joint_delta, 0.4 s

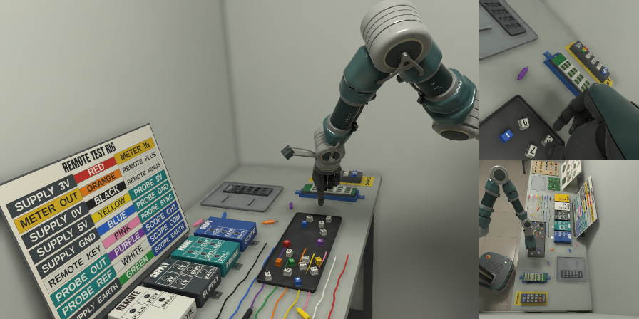R joints 127 7 123 133 7 14 -86, 155 -479 88, 0 -3 -100, -85 -52 2, 7, tips 15 30 124, 16 62 125, 6 43 74, -10 40 65, -21 39 59. Torso joints 630. Base. Camera 1039 26 561, -70 -64 -32, -64 76 -10

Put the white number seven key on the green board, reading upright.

R447512567476508468520503t500499500i499503500m500501501r500500500l500500501 B500500500
